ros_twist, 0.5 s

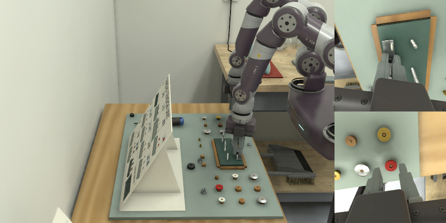R 318 -263 59, 0 0 -100, 0 -100 0, 32. L 347 34 45, 1 0 -100, 95 -30 1, 8. Base. Camera 604 1219 781, -1 -90 -44, -100 1 0

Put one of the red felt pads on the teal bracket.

right_twist: {linear: {x: 0.000, y: 0.000, z: 0.000}, angular: {x: 0.00, y: 0.00, z: 0.00}}
right_gripper: {position: 0.032}
left_twist: {linear: {x: 0.001, y: 0.001, z: 0.000}, angular: {x: 0.01, y: -0.01, z: -2.09}}
left_gripper: {position: 0.000}
cmd_vel: {linear: {x: 0.000, y: 0.000}, angular: {z: 0.000}}
